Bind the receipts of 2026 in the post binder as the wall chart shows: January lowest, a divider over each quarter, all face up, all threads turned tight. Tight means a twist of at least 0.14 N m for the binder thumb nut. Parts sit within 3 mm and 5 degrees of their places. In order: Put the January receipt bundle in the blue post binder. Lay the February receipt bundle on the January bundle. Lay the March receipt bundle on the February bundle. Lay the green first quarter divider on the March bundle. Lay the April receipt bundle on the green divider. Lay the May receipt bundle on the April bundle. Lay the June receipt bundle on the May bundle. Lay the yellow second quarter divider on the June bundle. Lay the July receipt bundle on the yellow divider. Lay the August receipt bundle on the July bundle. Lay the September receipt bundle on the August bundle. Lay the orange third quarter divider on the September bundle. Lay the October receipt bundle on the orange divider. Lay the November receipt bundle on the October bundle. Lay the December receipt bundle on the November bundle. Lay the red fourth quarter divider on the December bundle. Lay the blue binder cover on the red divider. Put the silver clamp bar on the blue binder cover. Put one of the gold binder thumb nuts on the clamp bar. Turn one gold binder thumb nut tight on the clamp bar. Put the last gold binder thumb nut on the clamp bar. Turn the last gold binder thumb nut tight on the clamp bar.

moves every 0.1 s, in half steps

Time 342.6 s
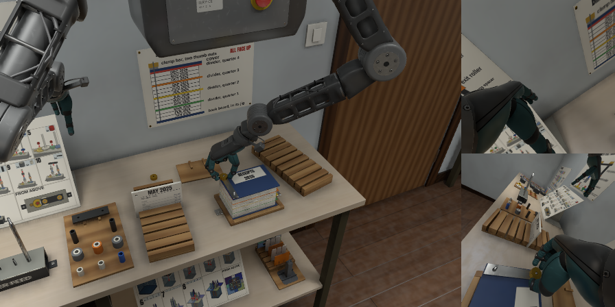C538 R492702484501600502400501499026t516526623i525566625m506567624r490543556e592605486 L382655489501600500540500408096t515512623i521394624m504394625r487393622e404586379

R501500501500464500500t499501500
R501500501499464501500
R501502499499466501500
R503502500500466500500
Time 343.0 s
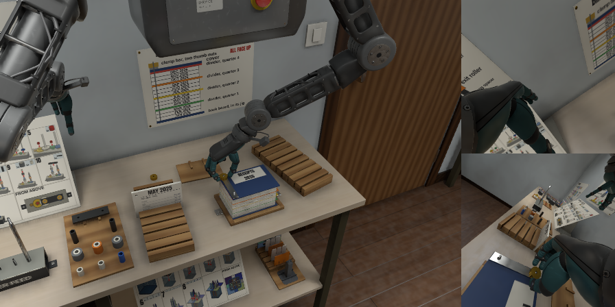C538 R491702484499600503404500472025t516527623i525566625m506567624r490543556e590606503 L382655489501600501540500408096t515512623i521394624m504394625r487393622e404586379

R501500499499466499500
R501500501499466499500
R501500501500466500500t501500500
R503500500500468500500t500498500i500501500r500499502
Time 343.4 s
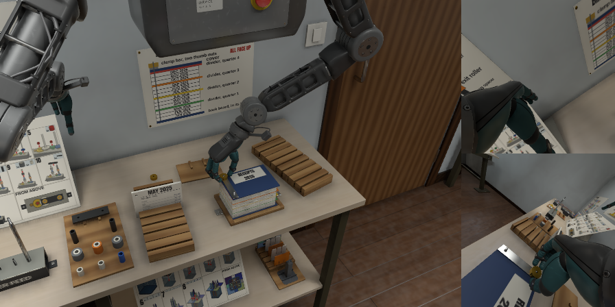C538 R491702484499600503413501450025t516527623i525566625m506567624r490543556e585605516 L382655489501600501540500408096t515512623i521394624m504394625r487393622e404586379

R501500499499468499500t500498501m500501501r500499505
R500500500499468499500i499502501r500499505
R499500501500478500500t499499501r500499505
Rr500499505
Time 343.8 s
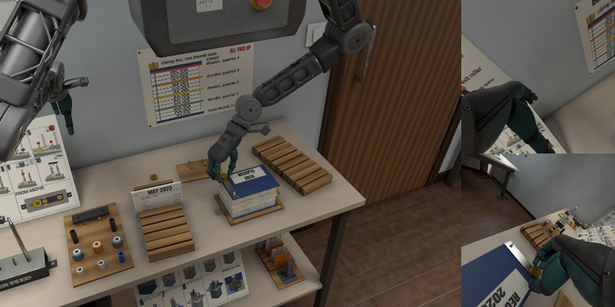C538 R491702485499600503424501435029t515525624i524568626m506568625r490541562e580604526 L381655489501600501540500408096t515512623i521394624m504394625r487393622e404586379

Rr500499505
hold
hold
R500500500t500503499i500498499m500498499
Rt501508499i499496499m500496499r500500498
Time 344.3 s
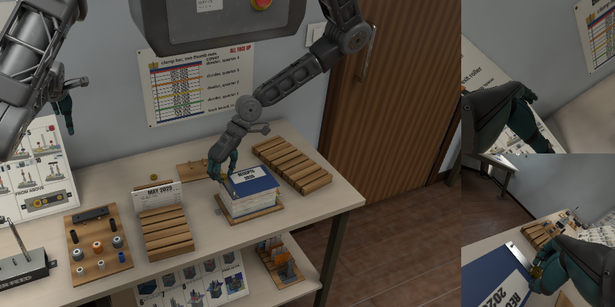C538 R491702484499600503424501435028t515525624i524568625m506568625r490540566e579604526 L382655489501600501540500408096t515512623i521394624m504394625r487393622e404586379

Rt500505500i500495500m500495500r500499500
hold
Rt499497501i500502501m500499501r500500501
Rt501512497i499496499m500495498r500501499
Rt502525491i498489496m500489495r500500497
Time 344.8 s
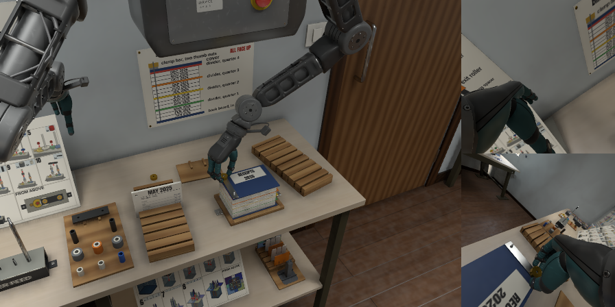C538 R491702484499600502424501435020t515529624i524565626m506564625r490540566e579604526 L381655489501600501540500408096t515512623i521394624m504394625r487393622e404586379

Rt503529488i498485494m499487493r500500497
Rm499487494r500500497
Rt503528489i498485495m499485494r500500497
Rr500500497
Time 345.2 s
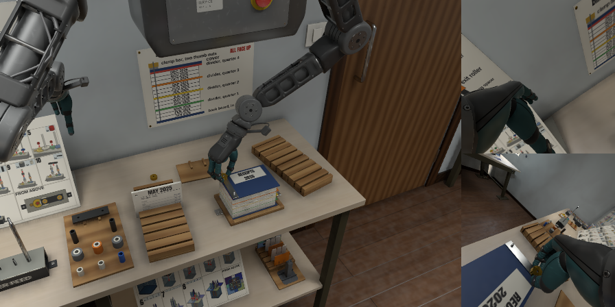C538 R492702484499600503424501435016t515532623i524563625m505563624r490540562e579604526 L382655489501600501540500408096t515512623i521394624m504394625r487393622e404586379

Rr500500497
hold
R500500500500502500500r500501497
R499500499500514500500
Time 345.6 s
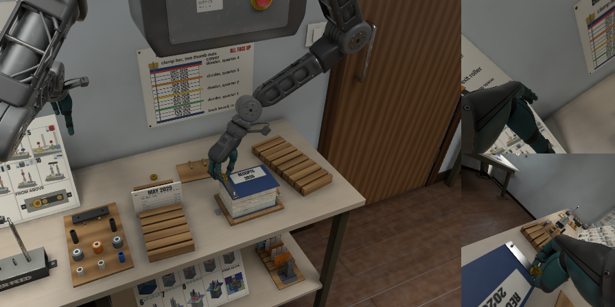C538 R491702484499600502424501436016t515532624i524563625m505563625r490540558e580604526 L382655489501600501540500408096t515512623i521394624m504394625r487393622e404586379

R499500499500526500500
R499500499499532501500r500501499
R499500499499530501500t504532486i497485495m500485493
R499498499500528500500t504533485i497484494m500484492r500501499
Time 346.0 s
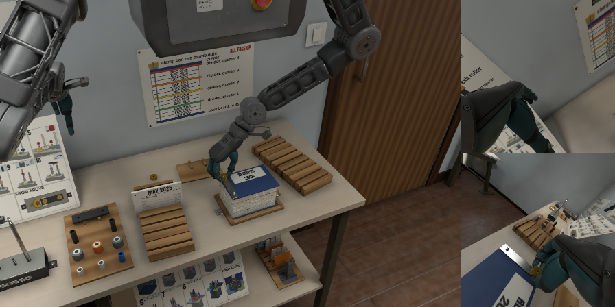C538 R492702484499600502413500451016t515532624i524563625m505562625r490542556e585605518 L382655489501600501540500408096t515512623i521394624m504394625r487393622e404586379

R497498500500526500500r500501499
R497500500500524500500
R497498500500522500500
R496498499500520500500
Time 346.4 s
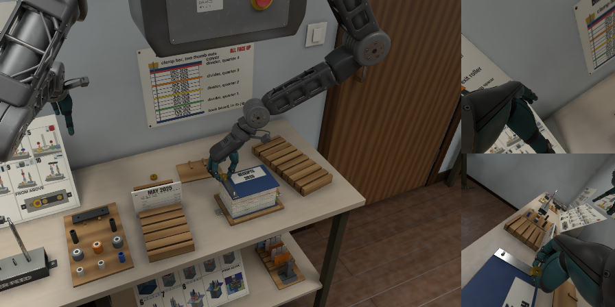C538 R492702484500600502406501467016t515532624i523563625m506562625r490543556e589606508 L382655489501600501540500408096t515512623i521394624m504394625r487393622e404586379

R497498500501520501500
R497498500501520501500
R497498500500520500500
R494498500500520500500
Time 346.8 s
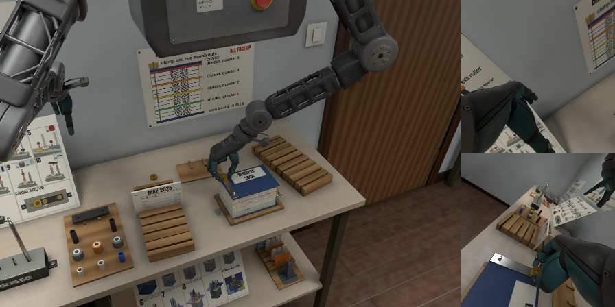C538 R492702484500600502402501480016t514532624i523562625m506562625r490543556e591606500 L382655489501600501540500408096t515512623i521394624m504394625r487393622e404586379

R494498500500520500500
R494498500501520501500
R496498502501520501500
R494498503501520501500
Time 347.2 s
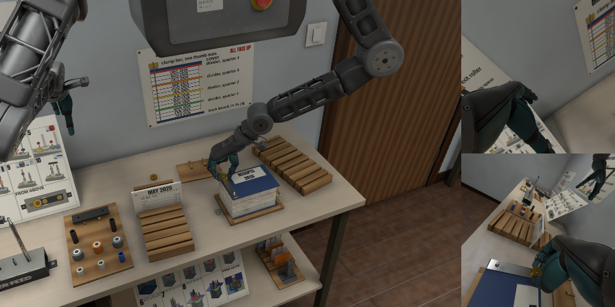C538 R492702484501600502400501492016t513531624i523562625m506562625r490543556e592605490 L382655489501600501540500408096t515512623i521394624m504394625r487393622e404586379

R494498503500518500500t507534484
R494498503500512500500
hold
R496498504501502501500t510534484
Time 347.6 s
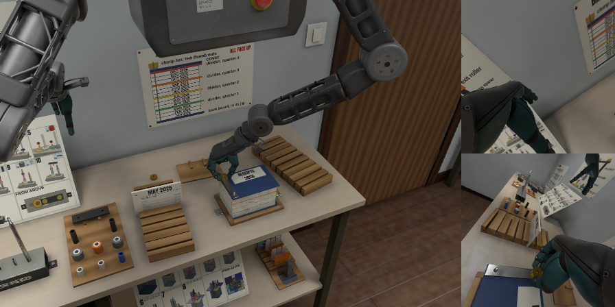C538 R492702484501600502400501503016t511531624i523561625m506563625r490543556e592605484 L382655489501600500540500408096t515512623i521394624m504394625r487393622e404586379

hold
hold
hold
R499500501500500500500
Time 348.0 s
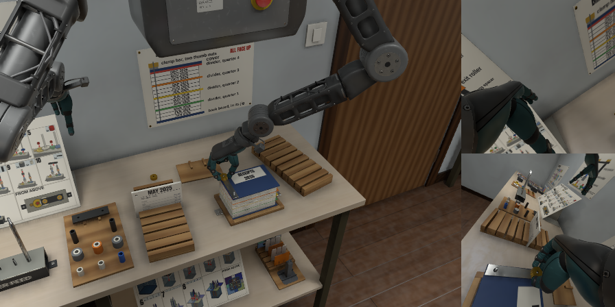C538 R492702484501600502400501503016t512531624i523561625m506563625r490543556e592605484 L382655489501600500540500408096t515512623i521394624m504394625r487393622e404586379

hold
hold
hold
R500500500t510534484
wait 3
R497500503500498500500t508525490i498489496m499488495
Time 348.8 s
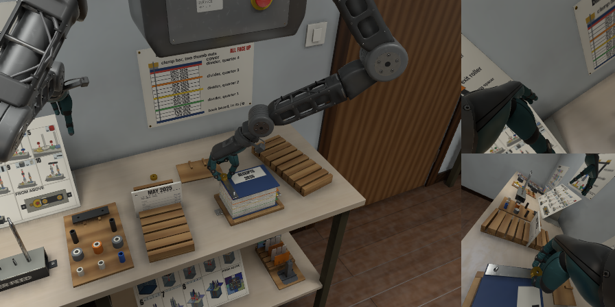C538 R492702484501600502400501502016t513532624i523561625m506563625r490543556e592605484 L382655489501600501540500408096t515512623i521394624m504394625r487393622e404586379

R494498503t502508498i499497499m500496499
Rt500499500i500501500m500501500
Rt500497500i500503500m500504500
Rt500495500i500506500m500506500r500500501
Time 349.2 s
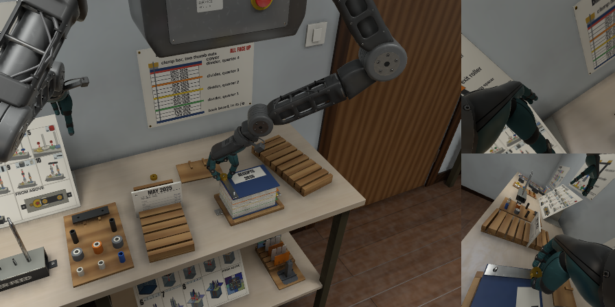C538 R492702484501600502400501501021t512528624i523563625m506564625r490543556e592605485 L382655489501600501540500408096t515512623i521394624m504394625r487393622e404586379

Rt502495500i500507500r500498505
Ri500504500r500499505
R500500500500490500500t502499500r500499505
R500500500500474500500t501501500r500499506
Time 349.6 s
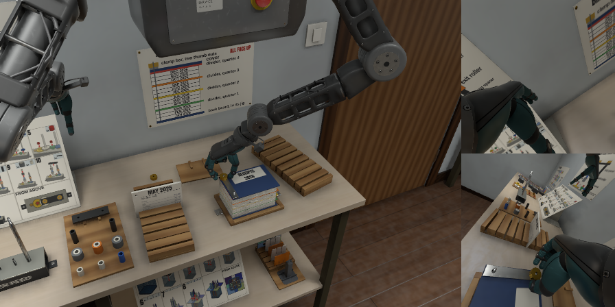C538 R491702484500600502400500499031t514523624i523569625m506569625r490541561e592605487 L382655489501600500540500408096t515512623i521394624m504394625r487393622e404586379

R503500503500464500500
R504502501500462500500
R504502498500462500500
R500502500500462500500r500500501
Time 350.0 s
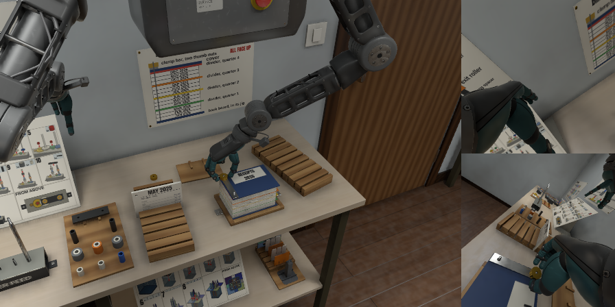C538 R491702484500600503404500474030t515525624i523569625m506569625r490540565e590606504 L382655489501600500540500408096t515512623i521394624m504394625r487393622e404586379

R500500500499464499500
R501500501499464499500
R503500500500464500500
R501500501500462500500
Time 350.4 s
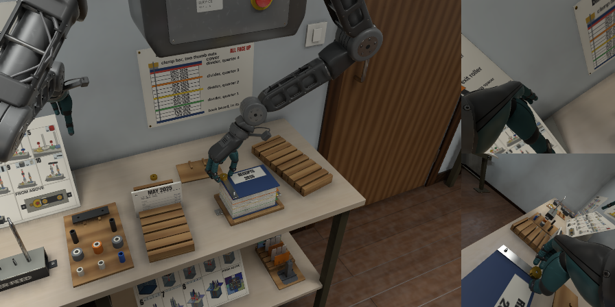C538 R491702484499600503413501450030t515525624i523569625m506569625r490540566e584605518 L382655489501600501540500408096t515512623i521394624m504394625r487393622e404586379

R501500499499462499500
R499500501499464499500
R501500501500472500500
R500500500499484501500
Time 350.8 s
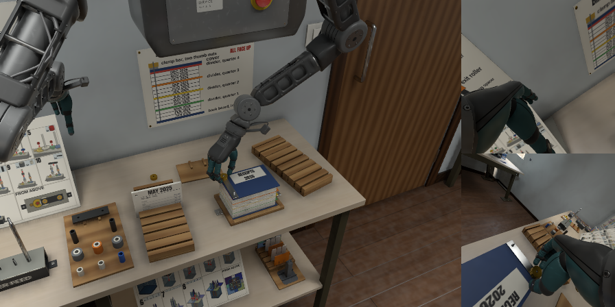C538 R491702485499600503428501431030t515525624i523569625m506569625r490540566e577604530 L381655489501600501540500408096t515512623i521394624m504394625r487393622e404586379

hold
hold
R500500500
Ri500501500
Rt501506499i500499500m500498499r500500499
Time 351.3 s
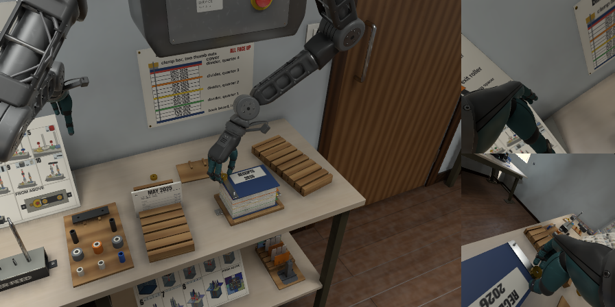C538 R491702484498600502430500429030t515525624i523569625m506569625r490540566e576604531 L382655489501600501540500408096t515512623i521394624m504394625r487393622e404586379

R499500499t500502500m500498500r499500500
Rt501507499i500498500m500497499r500500499
Rt500498501m500500501r500500501
Rt500505499i500498500m500498500r500500499
Rt501513496i499494499m500494498r500500497
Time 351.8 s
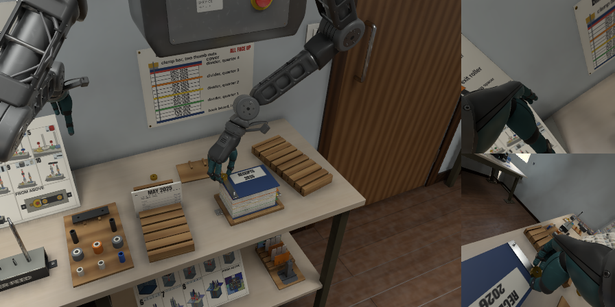C538 R491702484498600502430500429024t515528624i523567625m506567625r490540566e576604531 L382655489501600501540500408096t515512623i521394624m504394625r487393622e404586379

R500500500t503527490i499488497m500487495
Rt504533486i498485495m500485494r500500497
Rr500500497
Rt503531486i498485495m499485494
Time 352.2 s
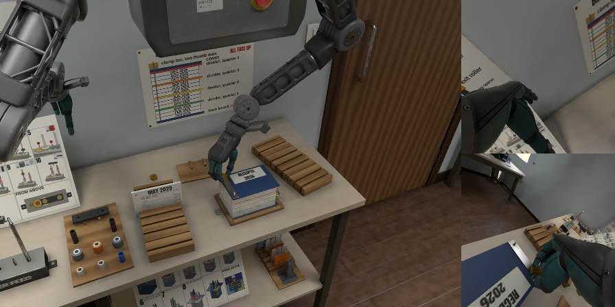C538 R491702484499600502430500429016t516533623i523564624m506563624r490540562e576604531 L382655489501600501540500408096t515512623i521394624m504394625r487393622e404586379

Rt503531486r500501497
Rr500501497
hold
Rt503532485m500486494r500501498
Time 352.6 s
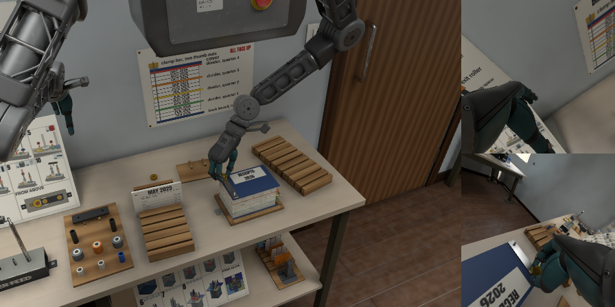C538 R491702484499600502430500429016t516533623i523563624m505563624r490541558e576604531 L382655489501600501540500408096t515512623i521394624m504394625r487393622e404586379

R497500500500502500500
R497500500500514500500
R496498499500526500500r500501499
R496498499500532500500
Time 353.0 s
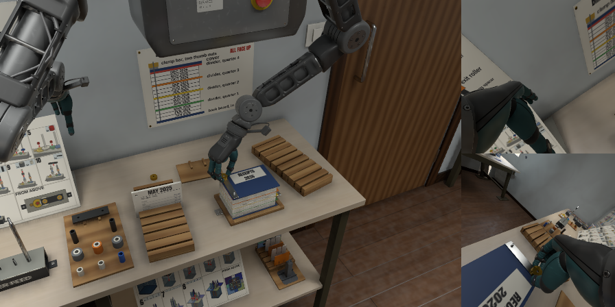C538 R492702484499600502422501437015t514533623i524563624m505563624r490543557e579604528 L382655489501600501540500408096t515512623i521394624m504394625r487393622e404586379

R496498499500532500500
R494498500500530500500
R494498500501526501500
R494498500501524501500t509532485m500485492
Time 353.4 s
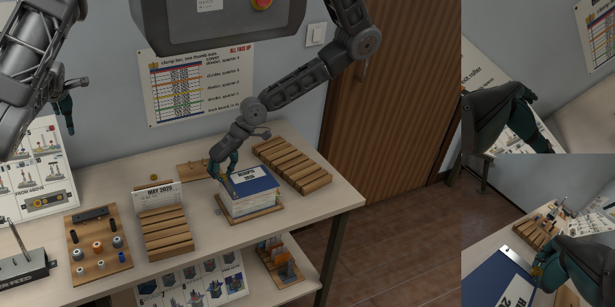C538 R492702484500600502412501452015t511533623i524562624m506564625r490543556e585605518 L382655489501600501540500408096t515512623i521394624m504394625r487393622e404586379

R493498502501522501500
R493498502501516501500
R493498502501510501500
R493498502500508500500t511532485m499484493
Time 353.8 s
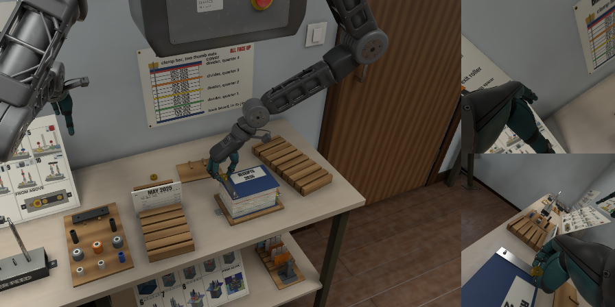C538 R492702484500600502408501462015t511533623i524562624m507564624r490543556e587606512 L382655489501600501540500408096t515512623i521394624m504394625r487393622e404586379

R493498502499508501500
R493498502500508503500
R493498502501508501500t512533485
R493498502500508500500
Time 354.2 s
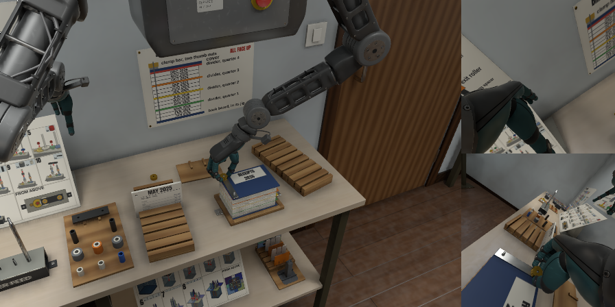C538 R492702484500600502406501466015t511533623i524562624m507564624r490543556e588606510 L382655489501600501540500408096t515512623i521394624m504394625r487393622e404586379

R493498502500508500500
R493498502501508501500t513533484
R493498502501508501500
R497500500500500500500
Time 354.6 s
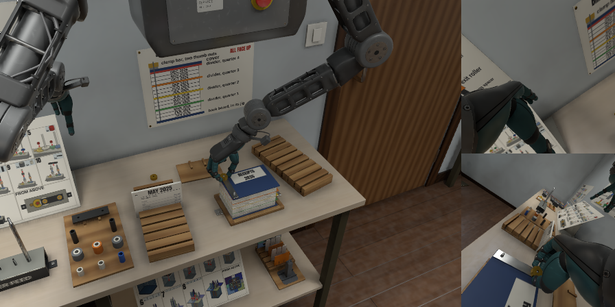C538 R492702484500600502405501470016t512532623i524562624m507564624r490543556e589606507 L382655489501600501540500408096t515512623i521394624m504394625r487393622e404586379

hold
hold
hold
Rt513533484
Rt512529487i497488496m499486494
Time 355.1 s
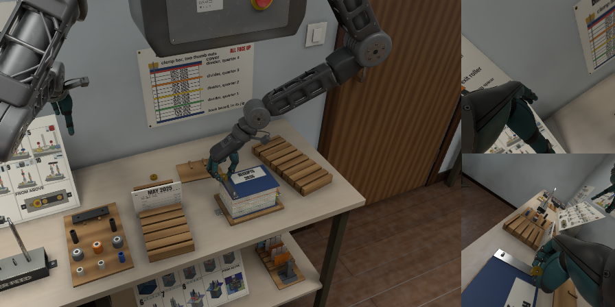C538 R492702484501600502405501468016t513532623i524562624m507564624r490543556e589606508 L382655489501600501540500408096t515512623i521394624m504394625r487393622e404586379

R494500500501500501500t505513496i499495498m499494498
R492498500501498501500t500499500i500501500m500501500
Rt500497500i500503500m500503500
Rt500497499i500505500m501505500
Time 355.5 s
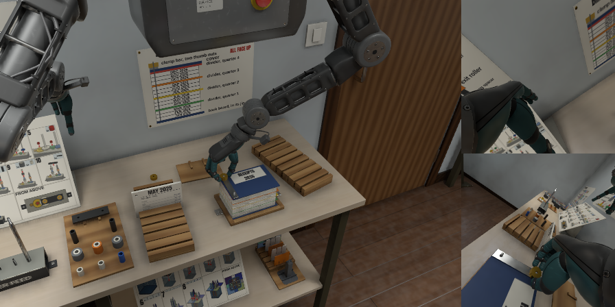C538 R491702484500600503406501467022t513528624i524564624m506565624r490543556e588606508 L382655489501600501540500408096t515512623i521394624m504394625r487393622e404586379

Rt500499499m500503500
Ri500501500
Ri500499500m500499500
R500498500500496500500t501496501i500502501m500502501r500499504
R500490500500490500500t502495501i500504501m500503501r500498506
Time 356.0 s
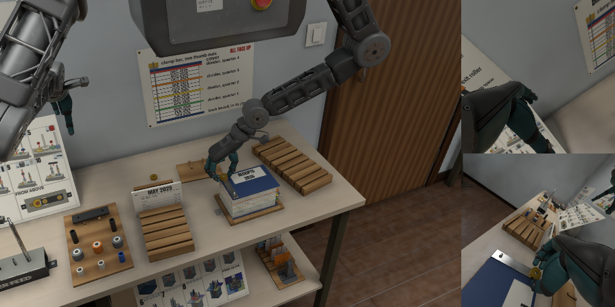C538 R491702484500600503406501467027t513526623i524566624m507568624r490543557e588606509 L382655489501600501540500408096t515512623i521394624m504394625r487393622e404586379

R500474503500488500500t503495501r500497507
R503448503t502498500i500503500m500502500r500499505
R501438501t501500500r500500504
R501460499t500501500r500500502
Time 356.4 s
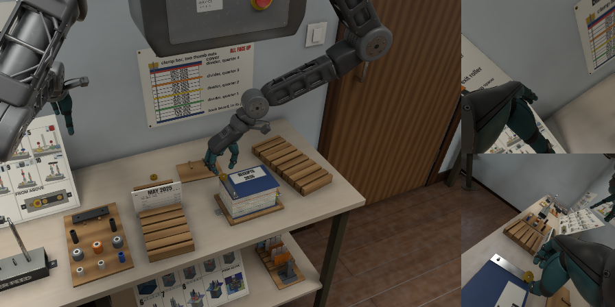C538 R491693485500600503408501462034t515522624i524571625m507571625r490540564e590603513 L382655489501600501540500408096t515512623i521394624m504394625r487393622e404586379

hold
Rr500500501
R500500500
R497500503m500501500
R465500516500508500500
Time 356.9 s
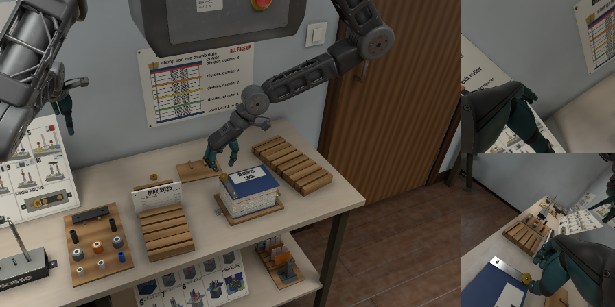C538 R491691484500600503408501462034t515522624i524571625m507571625r490540566e591603513 L382655489501600501540500408096t515512623i521394624m504394625r487393622e404586379

R426500534501518501500
R395500546500526503500
R391500548500526500500
R391500551500526500500
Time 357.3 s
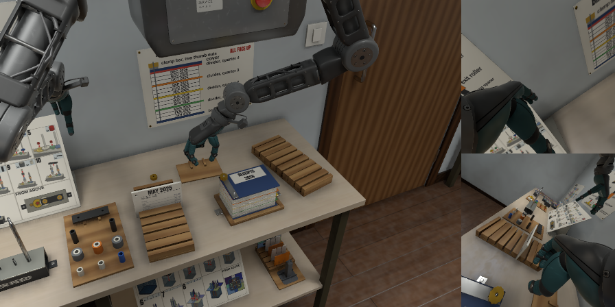C538 R473691493500600503403500476034t515522624i524571625m507572625r490541566e580611509 L382655489501600500540500408096t515512623i521394624m504394625r487393622e404586379

R391500551500526500500
R394500551501528501500
R392500549503528500500
R399504545501526501500
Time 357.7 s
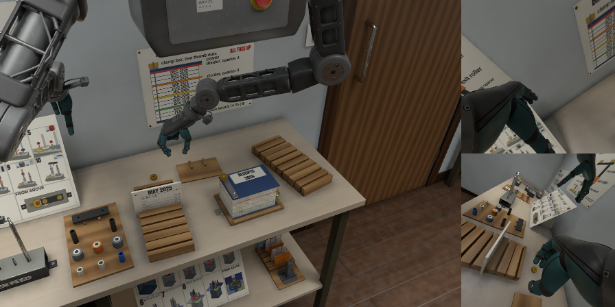C538 R451691503500600503400500495034t515522624i524571625m507572625r490541566e562619505 L382655489501600500540500408096t515512623i521394624m504394625r487393622e404586379

R406512543501526501500
R426532537500520500500
R441550527500514500500
R461570521501508501500
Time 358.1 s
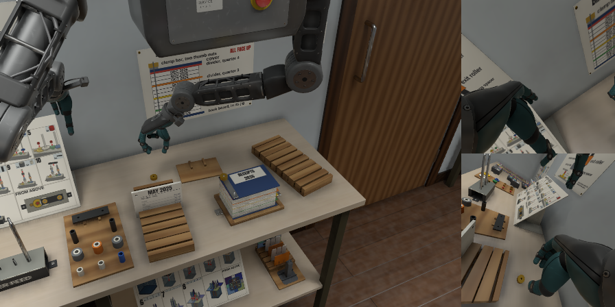C538 R437696509501600502400501508034t515522624i524571625m507572625r490541566e545622501 L381655489501600500540500408096t515512623i521394624m504394625r487393622e404586379

R475584512501506501500
R483592509501506501500
R485590507501506501500
R490562504
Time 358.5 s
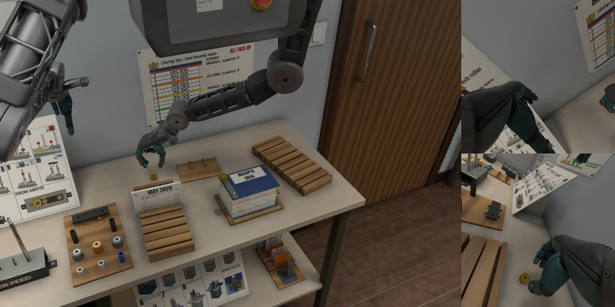C538 R431715512500600503401500514034t515522624i524571625m507572625r490541566e532621500 L382655489501600500540500408096t515512623i521394624m504394625r487393622e404586379

R496526502
hold
hold
R500500500
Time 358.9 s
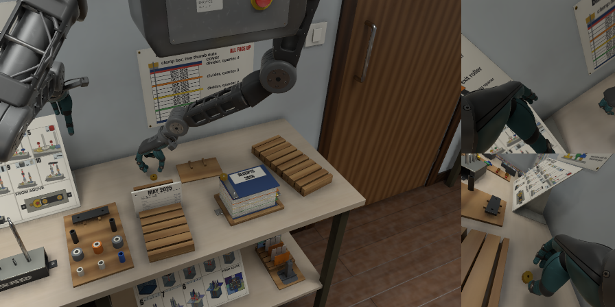C538 R430718512500600503401499514034t515522624i524571625m507572625r490541566e529621499 L382655489501600501540500408096t515512623i521394624m504394625r487393622e404586379

R500504500499500499500
R500512497497502497500e489498512
R501522496496502499500e482496516
R500528497e475494518
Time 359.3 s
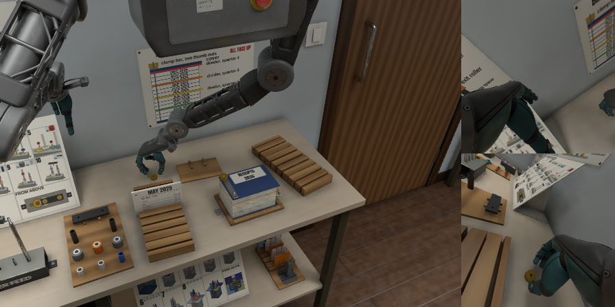C538 R430722511501600501401501515034t515522624i524571625m507572625r490541566e527621501 L381655489501600501540500408096t515512623i521394624m504394625r487393622e404586379

R501530499e472492515
R499524501e475494512
R501518501e482496507
hold
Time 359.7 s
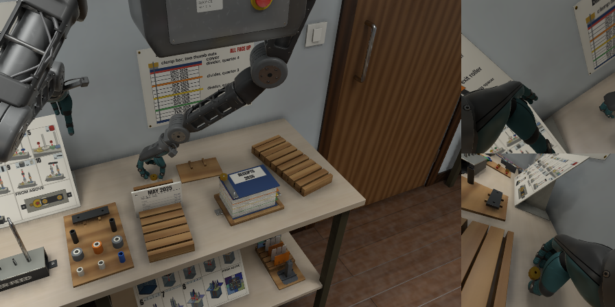C538 R430726512501600501401500515035t515522624i524571625m507572625r490541566e523619503 L382655489501600501540500408096t515512623i521394624m504394625r487393622e404586379

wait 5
R503502500
Rt500509500i500491500m500491500
Rt500503500i499499500m500499500
Rt501508498i499498499m500497499r500500498
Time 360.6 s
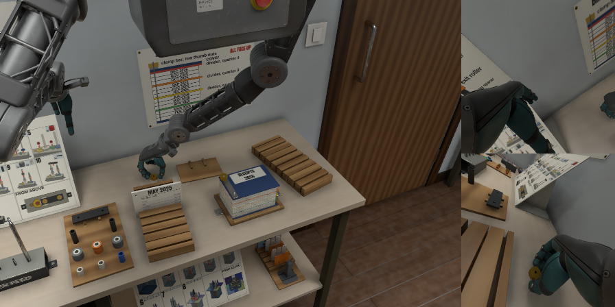C538 R430726511501600501401501515027t515524625i524566625m507567625r490541566e523619504 L382655489501600501540500408096t515512623i521394624m504394625r487393622e404586379

Rt501513497i499496499m499496498r500500497
R500500500500500500500t501513497
Rm500495499r500500497
Ri499495499r500500497
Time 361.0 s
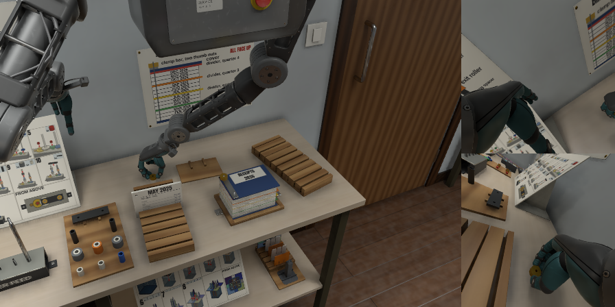C538 R430726511501600501401501515019t515532623i524566625m506565624r490541563e523619504 L382655489501600501540500408096t515512623i521394624m504394625r487393622e404586379

R500502500
R500504500i499494499r500500497
Rt501507499
R503504500r500501497
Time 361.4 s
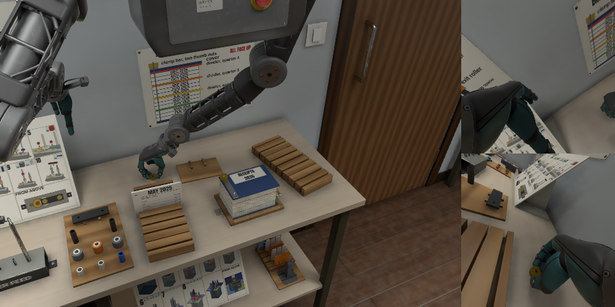C538 R430726511501600501401501515018t515531623i523565625m506564624r490541559e522619504 L381655489501600501540500408096t515512623i521394624m504394625r487393622e404586379

R503504500
Rt501509498m500497500r500501498
hold
Rt501510498i500494499r500501498
hold
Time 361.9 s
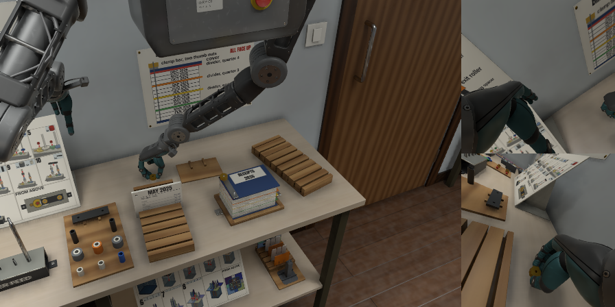C538 R430726512501600501401501515018t515531624i524565625m506563624r490542556e522619504 L382655489501600501540500408096t515512623i521394624m504394625r487393622e404586379

hold
R501486499
R503468497e533504520
R501434499500496500500e553504537
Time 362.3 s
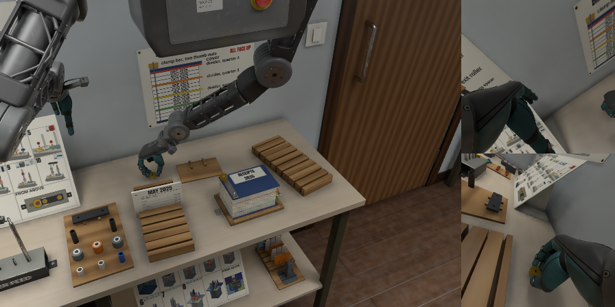C538 R430721511501600501401501515018t515532624i524565626m507564625r490543556e526620505 L382655489501600500540500408096t515512623i521394624m504394625r487393622e404586379

R501408501500492500500
R501390499499488499500
R504392496499488499500
R511402491500490500500
